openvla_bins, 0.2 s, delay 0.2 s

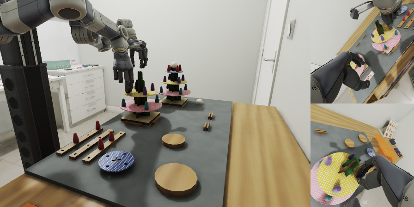R -112 -64 771, 0 96 29, 29 28 -92, 11, tips 15 33 124, 24 59 126, 7 59 126, -10 41 64, -21 39 58. L -94 -204 1009, 0 95 30, -74 -20 65, 52, tips 15 -13 125, 23 -80 126, 6 -81 126, -10 -40 66, -21 -39 60. Base. Camera 326, 0 -95 -30

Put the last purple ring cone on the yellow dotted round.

128 128 128 128 128 128 24 127 125 129 128 128 128 128 128 128 128 128 128 128 128 128 128 128 128 128 128 128 139 128 128 128 128 128 128 128 128 128 128 128 128 128 128 128 128 128 128
